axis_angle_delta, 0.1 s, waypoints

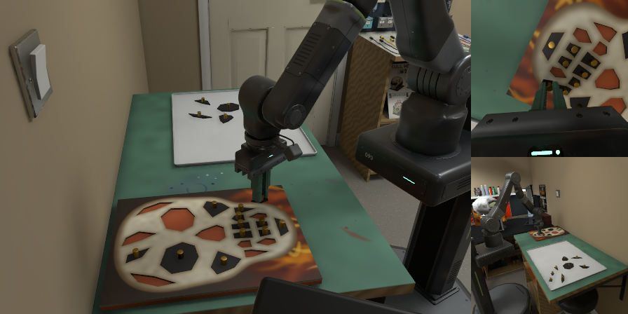R 524 -47 58, -1 0 -100, 97 26 -1, 11. Base. Camera 911 547 571, -41 -75 -51, -88 48 0

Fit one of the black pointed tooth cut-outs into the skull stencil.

position: 1.5 1.9 -0.7; rotation: 0.02 -0.12 -0.99 5.2; gripper: 0.0
base: 0.0 0.0 0.0
